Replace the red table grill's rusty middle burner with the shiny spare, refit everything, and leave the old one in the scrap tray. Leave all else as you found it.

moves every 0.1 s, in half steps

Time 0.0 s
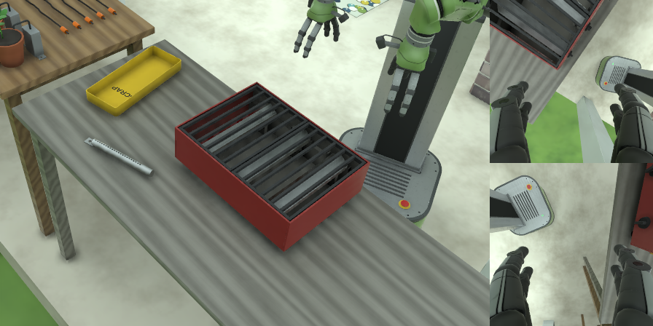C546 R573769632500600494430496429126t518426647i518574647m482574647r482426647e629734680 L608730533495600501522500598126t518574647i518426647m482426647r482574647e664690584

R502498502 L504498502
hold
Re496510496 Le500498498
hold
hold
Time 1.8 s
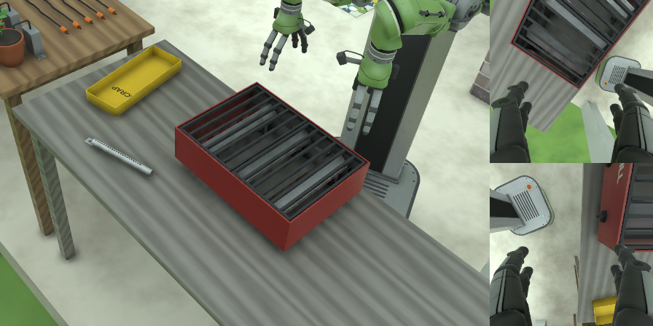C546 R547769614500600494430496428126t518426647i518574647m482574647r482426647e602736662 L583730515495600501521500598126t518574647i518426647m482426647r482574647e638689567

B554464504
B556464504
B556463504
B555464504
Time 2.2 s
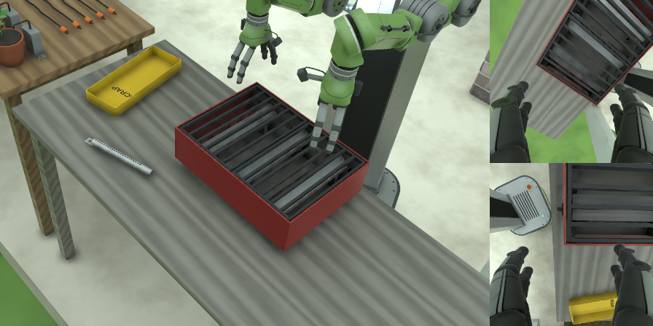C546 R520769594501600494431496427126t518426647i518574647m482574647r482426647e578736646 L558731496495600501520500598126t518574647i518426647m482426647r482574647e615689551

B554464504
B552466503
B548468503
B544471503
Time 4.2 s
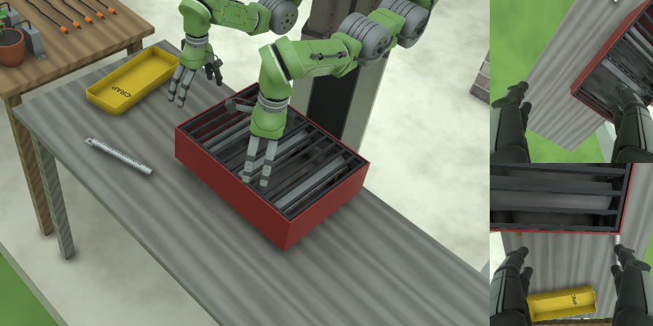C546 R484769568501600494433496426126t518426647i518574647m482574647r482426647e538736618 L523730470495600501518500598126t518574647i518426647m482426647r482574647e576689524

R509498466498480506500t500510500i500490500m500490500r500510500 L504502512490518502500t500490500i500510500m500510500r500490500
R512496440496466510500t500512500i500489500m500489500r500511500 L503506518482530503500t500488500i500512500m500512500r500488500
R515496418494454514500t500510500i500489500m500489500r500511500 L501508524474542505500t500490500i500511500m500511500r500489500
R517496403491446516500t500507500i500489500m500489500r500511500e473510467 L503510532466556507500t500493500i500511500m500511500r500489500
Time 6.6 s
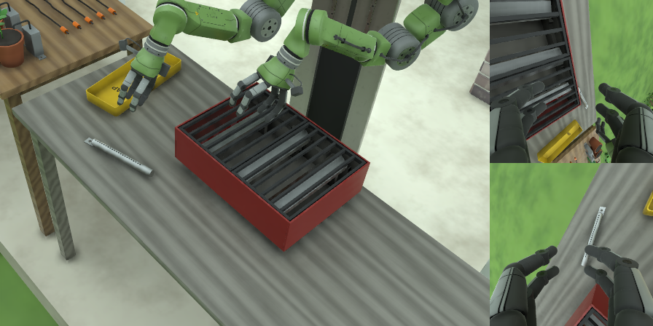C546 R443763546461587469520541589041t518471647i518528646m482528646r482472646e525736608 L520748527452585477426447459083t518549647i518451646m482451646r482549646e614726572

R483496529543418529500 L498518560455594478500
R485496530541422527500 L498518556455594482500
R487496530539428525500 L500516550455594484500
R489496526533440521500 L502514546456586487500
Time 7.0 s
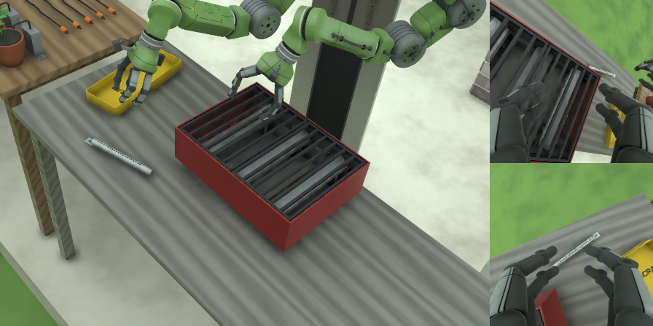C546 R439763552460587473460510591041t518471647i518528646m482529646r482472646e525734609 L519752539450585482416458534083t518549647i518451646m482451646r482549646e618726575

R493498520525452517500 L503514540462576489500
R496496514518468513500 L501514534468564491500
R498496510512480506500 L501510528476550493500
R498498506506490504500 L501506520484534495500
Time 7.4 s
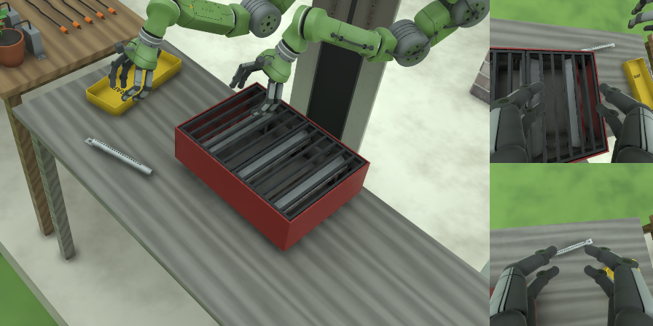C546 R437762555459588475437492577041t518471647i518528646m482529646r482472646e525733609 L519755547449585486443479580083t518549647i518451646m482451646r482549646e621726577

R500498502502496502500 L502504512492520498500
L502502506496510500500
L504500504498504500500
hold
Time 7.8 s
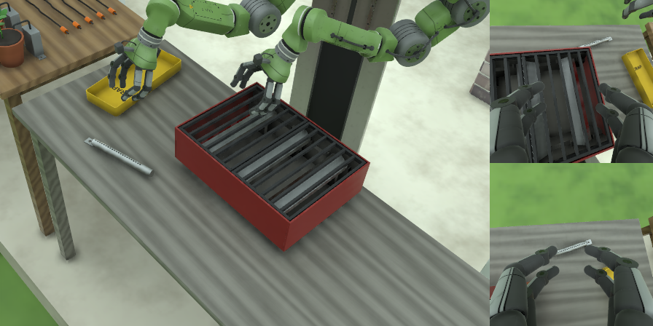C546 R437763555459587475436492576041t518471647i518528646m482529646r482472646e525733609 L519756548449585487449482584083t518549647i518451646m482451646r482549646e622726577

L502498502
L502500502500500500500
hold
L502498500
L502498500
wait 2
R504496502 L504498502
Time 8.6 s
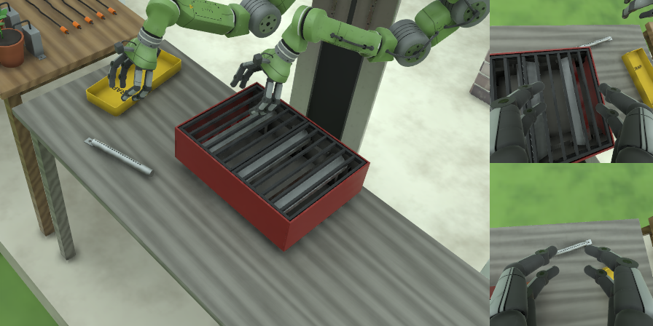C546 R437763555459587475436492577041t518471647i518528646m482529646r482472646e525733609 L519756548449585487449482584083t518549647i518451646m482451646r482549646e622726577

hold
L504498502
R504498502
hold
hold
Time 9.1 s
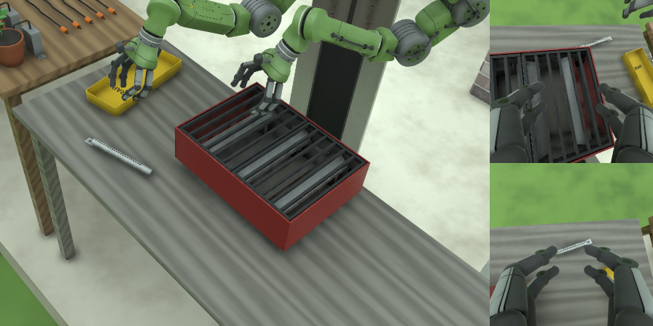C546 R437762555458587475436492577041t518471647i518528646m482529646r482472646e525733609 L519756548449585487449482584083t518549647i518451646m482451646r482549646e622726577

L502508502502498492500
L500518504505496484500
L498526504507494478500
L498534504509490472500
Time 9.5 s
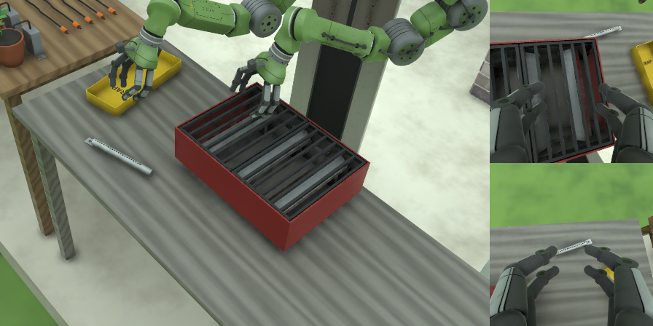C546 R437762555458587475436492577041t518471647i518528646m482529646r482472646e525733609 L519761549460591489444486582083t518549647i518451646m482451646r482549646e617724576

L498536506511488468500
L498538506511490468500
L498538504511490468500
L498538504511490468500
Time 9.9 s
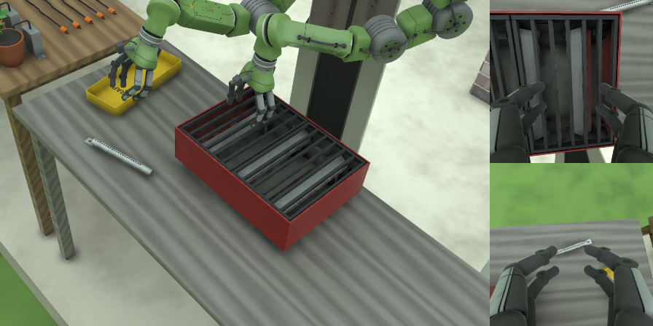C546 R437762555458587475436492577041t518471647i518528646m482529646r482472646e525733609 L519770549484599495435493576083t518549647i518451646m482451646r482549646e604721572

L498534506509490470500
L500534506509492474500
L502532504507494484500
L504534500
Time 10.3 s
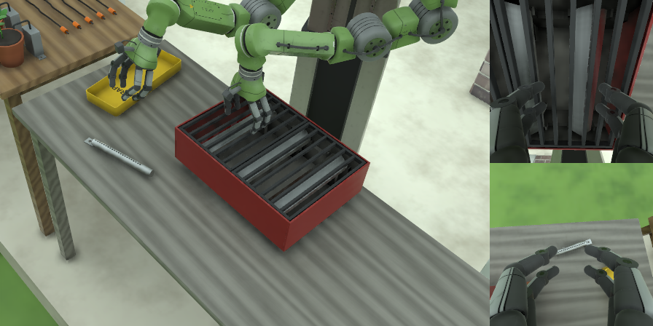C546 R437762555459587475436492577041t518471647i518528646m482529646r482472646e525733609 L518777550500600500430500572083t518549647i518451646m482451646r482549646e593718570

L504530500
L504524502
L502516502
hold
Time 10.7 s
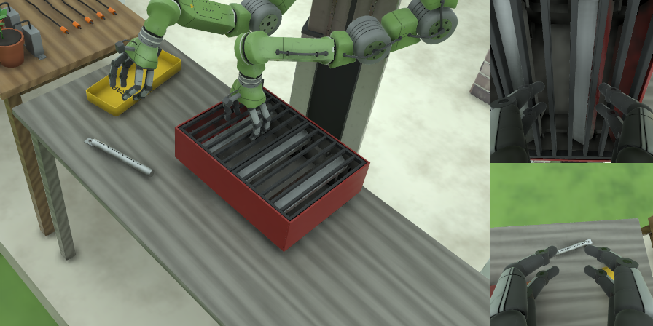C546 R437762555458587475436492577041t518471647i518528646m482529646r482472646e525733609 L519782550500600500431500572083t518549647i518451646m482451646r482549646e593721570

hold
hold
hold
L502500500t500498500i500502500m500502500r500498500
Lt500493500i500509500m500509500r500491500
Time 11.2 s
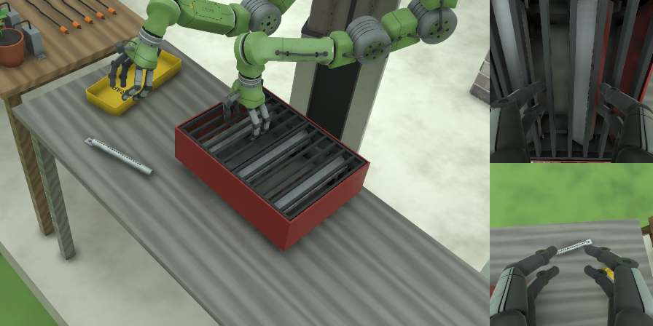C546 R437762555459587475436492577041t518471647i518528646m482529646r482472646e525733609 L518782550500600500431500572081t518548647i518452646m482452646r482548646e593721570

L502498500t500498500i500502500m500502500r500498500
L502498500t500497500i500505500m500505500r500495500
Li500505500m500505500r500495500
Lt500498500
Lt500495500i500500501m500500501r500500501
Lt500490500i500514499m500514499r500485499
Lt500476496i500535492m500535492r500464492
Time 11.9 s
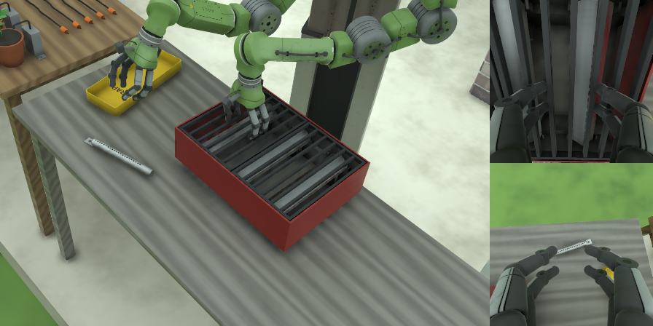C546 R437762555459587475436492577041t518471647i518528646m482529646r482472646e525733609 L518782550500600500431500572069t518543647i518457647m482457647r482543647e593721570

Lt500464490i500552481m500552481r500449481
Lt500463489i500553480m500553480r500448480
L502496500i500552480m500552480
L502482500
L504462500
L504436496
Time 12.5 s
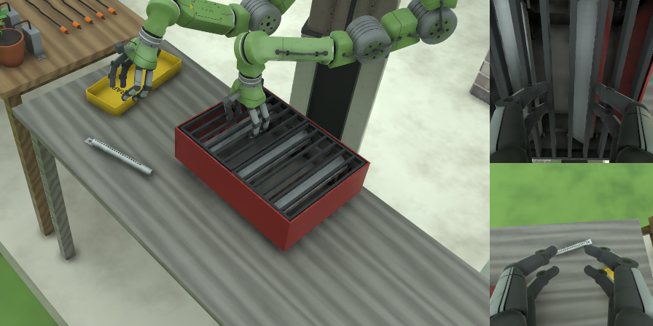C546 R437762555459587475436492577041t518471647i518528646m482529646r482472646e525733609 L519780550500600500431500572067t518541646i518458647m482458647r482541646e594720570

L512422488
L539430463
L564452436
L579476421e543504485
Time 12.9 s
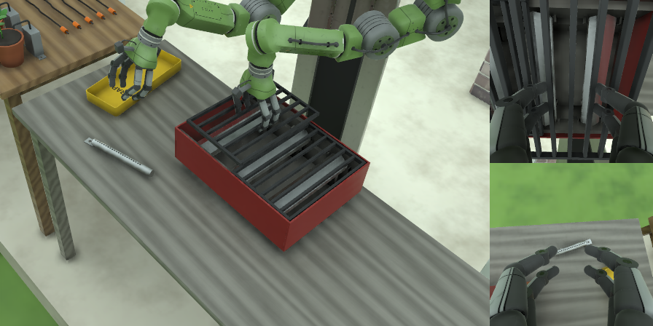C546 R437762555459587475436492577041t518471647i518528646m482529646r482472646e525733610 L524769545500600500431500572067t518541646i518458647m482458647r482541646e599716568

Re502492502 L581488417e538520487
Re502490502 L579490419e534512487
L577488421e530504489
L579492421
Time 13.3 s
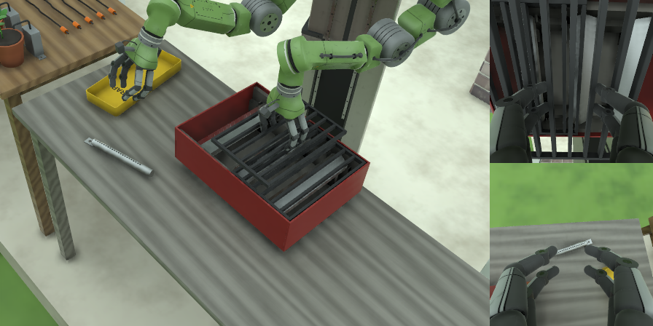C546 R437762555459587475436492576041t518471647i518528646m482529646r482472646e525732610 L541768527499600501431499572067t518541646i518458647m482458647r482541646e607719566

L581492419
L581490419
L581490421
L581488419
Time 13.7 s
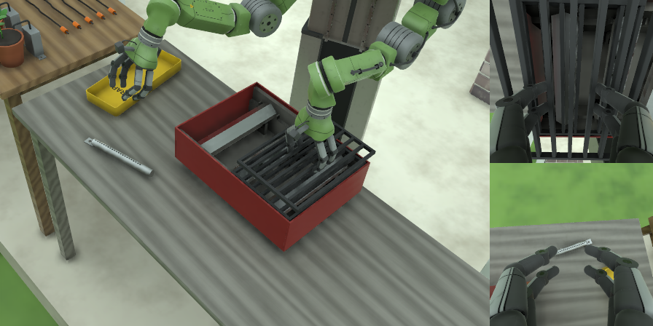C546 R437762555459587475436492577041t518471647i518528646m482529646r482472646e525733610 L557769510499600501431499572067t518541646i518458647m482458647r482541646e612718563

L581490421
L581490419
L579490421
L579490421
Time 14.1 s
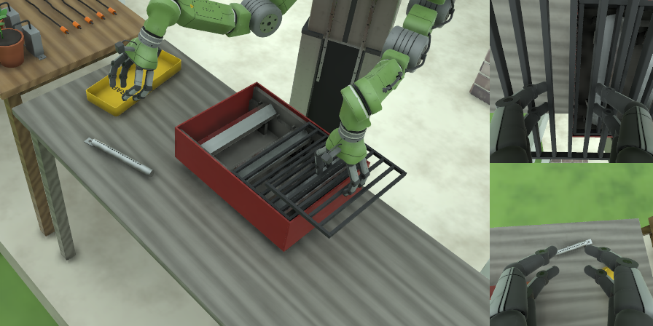C546 R437762555459587475436492577041t518471647i518528646m482529646r482472646e525733610 L574769492499600501431499572067t518541646i518458647m482458647r482541646e614717557

L577492423
L577504423
L570522430
L554552448
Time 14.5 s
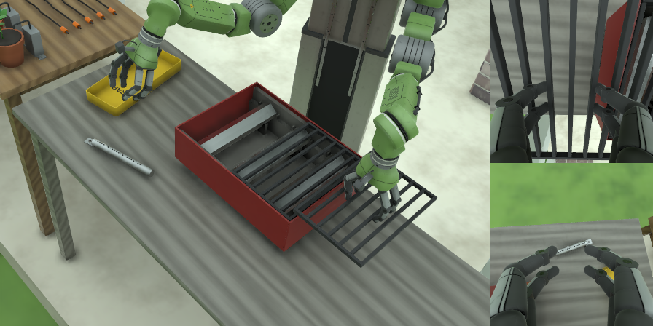C546 R437762555458587475436492576041t518471647i518528646m482529646r482472646e525733610 L593772474499600501431499572067t518541646i518458647m482458647r482541646e616716547

L533578469
L514596488
L504600498
L498602504
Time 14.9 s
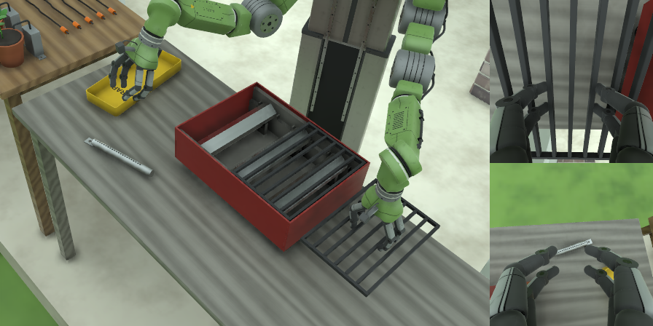C546 R438762555458587475436492577041t518471647i518528646m482529646r482472646e526733610 L597790469500600501431499572067t518541646i518458647m482458647r482541646e617724543

L498598506
L498578504
L498558504
L498534502
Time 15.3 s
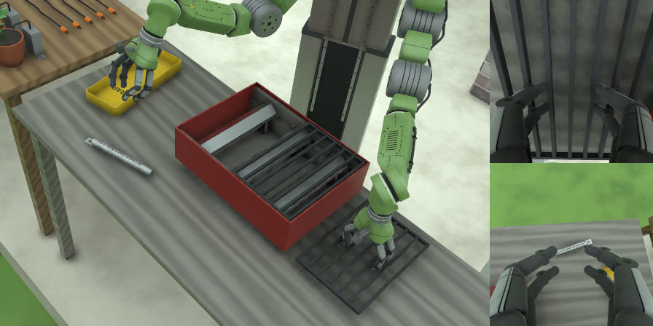C546 R438762555458587475436492577041t518471647i518528646m482529646r482472646e526733610 L597812469500600501431500572067t518541646i518458647m482458647r482541646e616729541

L498526504t500472493i500541488m500541488r500460488
L498508502t500490499i500515499m500515499r500485499
L498498506t500501500i500499500m500499500r500501500
Lt500501500i500499500m500499500r500501500
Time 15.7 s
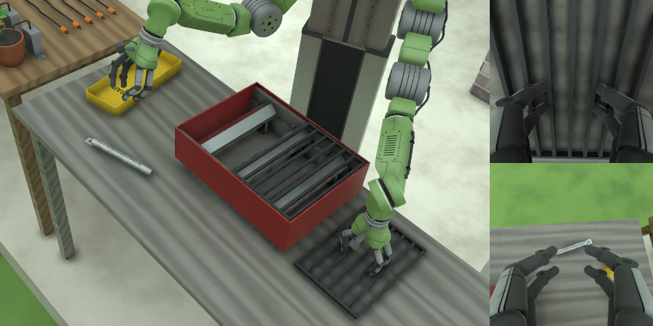C546 R437762555458587475436492577041t518471647i518528646m482529646r482472646e526733610 L597816469500600500431500572070t518543647i518457647m482457647r482543647e616731541

Lt500501500i500499500m500499500r500501500
Lt500502500i500499500m500499500r500501500
Lt500505500i500495500m500495500r500505500
Lt500506500i500494500m500494500r500506500
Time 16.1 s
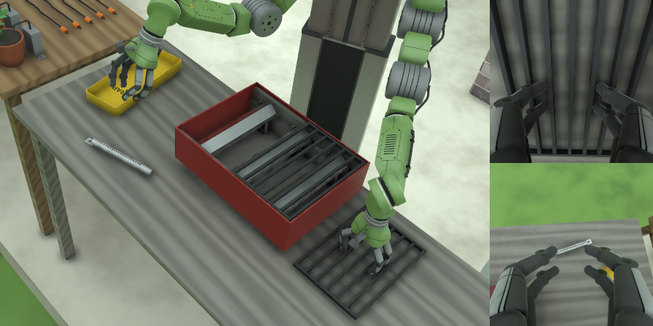C546 R437762555458587475436492577041t518471647i518528646m482529646r482472646e525733610 L597816469500600500431500572076t518546647i518454647m482454647r482545647e616730541

Lt500504500i500496500m500496500
Lr500502500
hold
hold
L502482502
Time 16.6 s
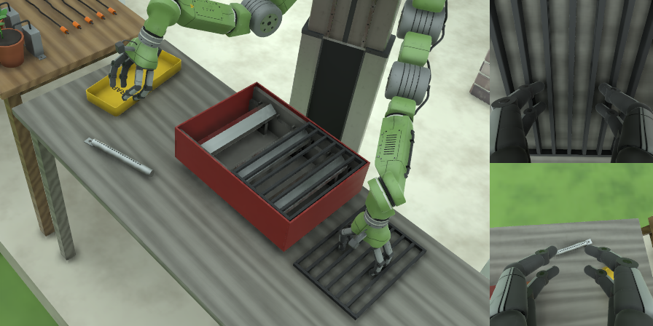C546 R437762555458587475436492577041t518471647i518528646m482529646r482472646e525733610 L597816469500600500431500572083t518549647i518450647m482450647r482549647e616730541

L500460502498500500500
L498434506492498504500
L494414512486496508500
L489402518476494511500
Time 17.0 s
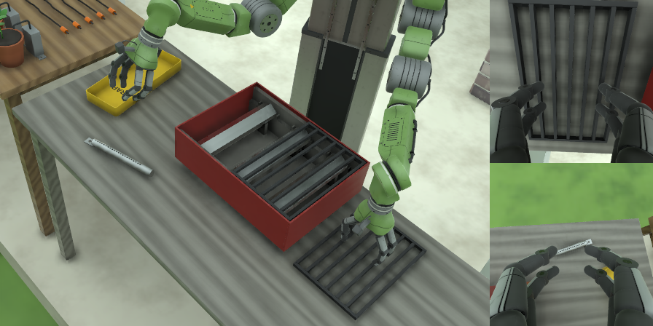C546 R437762555458587475436492577041t518471647i518528646m482529646r482472646e525733610 L596803470497600494429502571083t518550647i518450647m482450647r482549647e618729548

L485398522470494513500
L481400525468492513500
L479404525467492515500
L475416529467494515500
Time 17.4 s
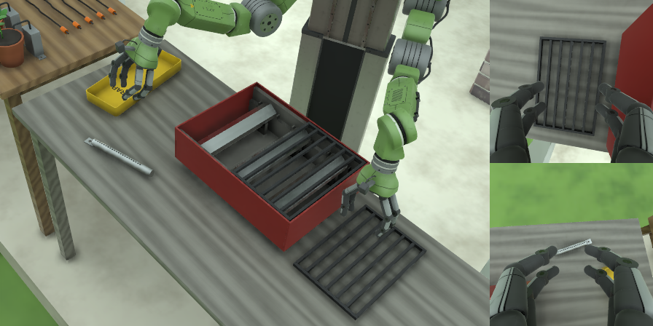C546 R437762555458587475436492577041t518471647i518528646m482529646r482472646e525733610 L592782474489595470425511565083t518550647i518450647m482450647r482549647e622730566

L469428535470494513500
L460442545486496508500
L452456552504500500500
L442474562518504493500
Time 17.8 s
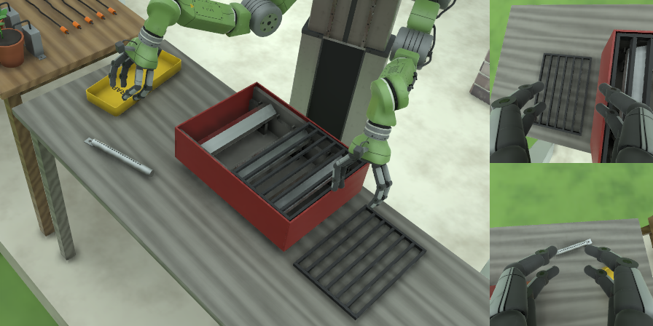C546 R437762555458587475436492577041t518471647i518528646m482529646r482472646e525733609 L583769483485590459423515562083t518550647i518450647m482450647r482549647e625729576

L434490570528506487500
L427502576532508487500
L425512578534508487500
L427516578532508487500
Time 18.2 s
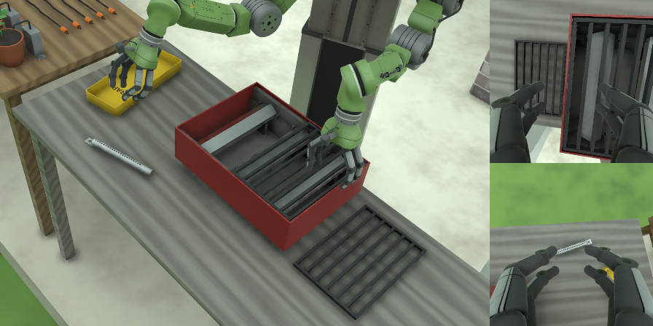C546 R437762555458587475436492577041t518471647i518528646m482529646r482472646e525733609 L571769497491597477427509567083t518550647i518450647m482450647r482549647e620724570

L431516576530508487500
L446520560524506491500
L463526541518504495500
L481532521510502496500
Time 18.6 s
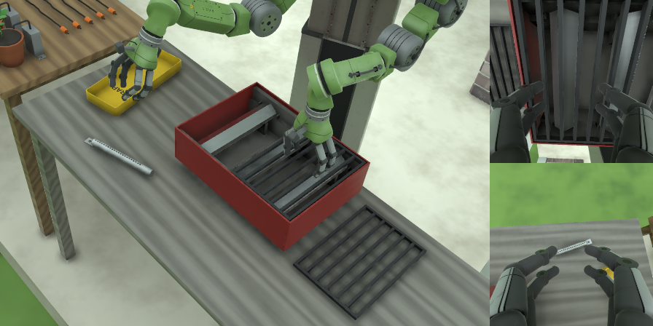C546 R437762555458587475436492577041t518471647i518528646m482529646r482472646e525733610 L557774512500600498430501572083t518550647i518450647m482450647r482549647e613722565

L494536510504500500500
L502534504
L504528502
L502516502
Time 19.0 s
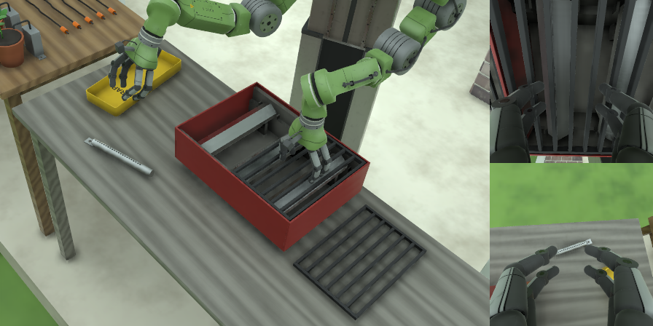C546 R437762555458587475436492577041t518471647i518528646m482529646r482472646e525733610 L556781513500600500430500572083t518550647i518450647m482450647r482549647e612725565

L502506500
L502502500
hold
hold
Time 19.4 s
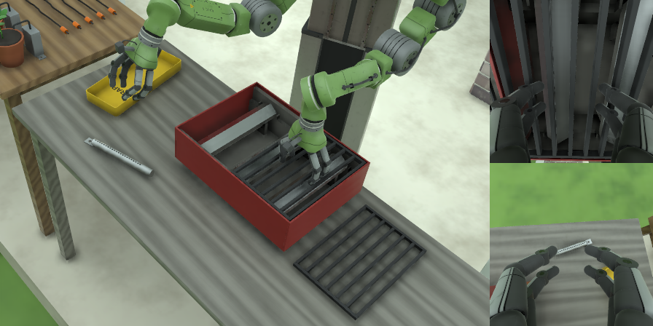C546 R437762555459587475436492577041t518471647i518528646m482529646r482472646e525733610 L556782513500600500430500572083t518550647i518450647m482450647r482549647e612725565

hold
L500498500t500498500
L496500498t500491500i500510500m500510500r500490500
L498500500502500500500t500497500i500501500m500501500r500499500
Lt500497500i500504500m500504500r500496500
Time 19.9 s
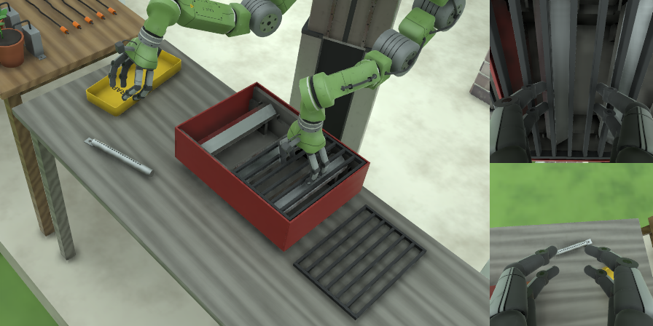C546 R437762555459587475436492577041t518471647i518528646m482529646r482472646e525733610 L555782513500600501430499572074t518545647i518454647m482454647r482545647e611725565

L502498500500500500500t500504500i500504500m500504500r500496500
Li500504500m500504500r500496500
Li500504500m500504500r500500499
Lt500486499i500518497m500518497r500481497
Lt500471495i500538490m500538490r500461490
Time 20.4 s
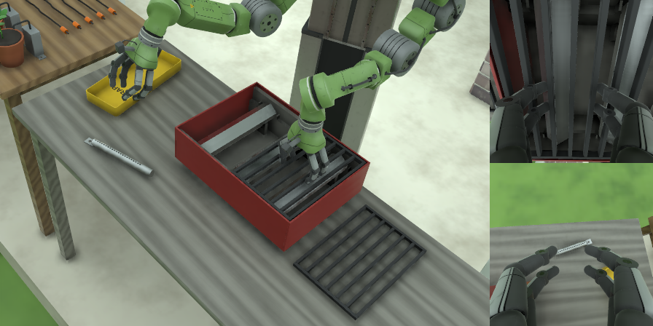C546 R437762555458587475436492577041t518471647i518528646m482529646r482472646e525733610 L555782513500600500430500572071t518545647i518458647m482458647r482544646e611725565

Lt500462489i500552480m500552480r500447480
Lt500464490
L502494502r500448481
L502482502
L502464502
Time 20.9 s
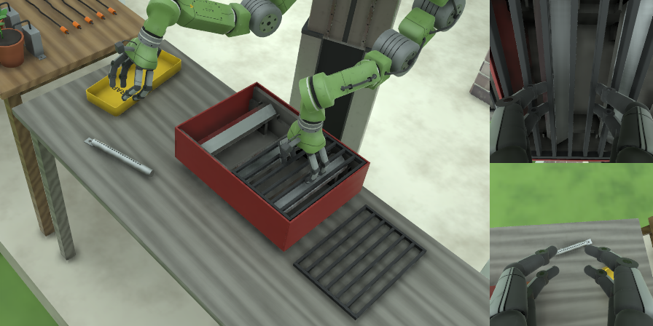C546 R437762555459587475436492577041t518471647i518528646m482529646r482472646e525733610 L555782513500600501431500572067t518542646i518459646m482459646r482542646e612725565

L502438498r500449481
L508426490
L533432467
L560452442
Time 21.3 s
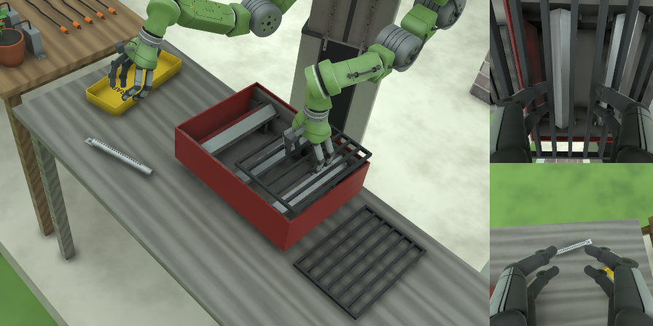C546 R437762555459587475436492577041t518471647i518528646m482529646r482472646e525733610 L558771510500600501431500572067t518542646i518459646m482459646r482542646e612720564

L575474426
L577488423
L577490421
L577492425
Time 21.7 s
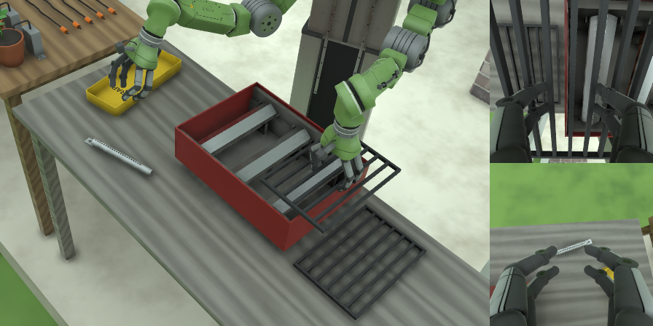C546 R437762555459587475436492577041t518471647i518528646m482529646r482472646e525733610 L572769495500600501431499572067t518542646i518459646m482459646r482542646e614718558

L577490427
L577492427
L572504430
L566522434
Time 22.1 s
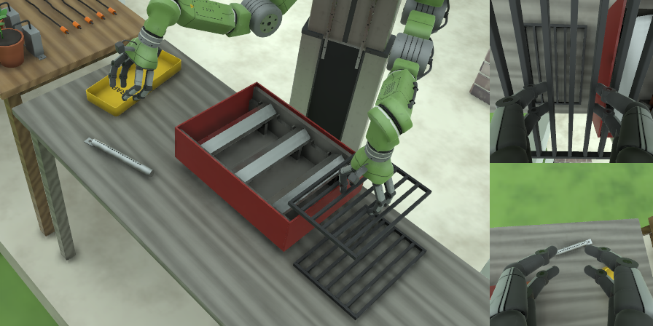C546 R437762555458587475436492577041t518471647i518528646m482529646r482472646e525733610 L590770477500600501431499572067t518542646i518459646m482459646r482542646e616716549

L550552450
L531578469
L514594490
L504594500
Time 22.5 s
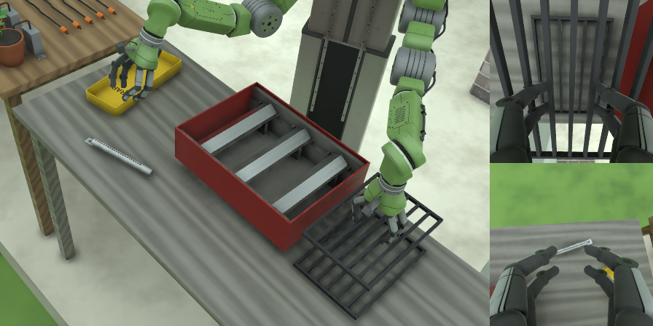C546 R438762555458587475436492576041t518471647i518528646m482529646r482472646e525733610 L598784469500600502431499572067t518542646i518459646m482459646r482542646e617722543

L498594506
L498590506
L498574504
L498552502
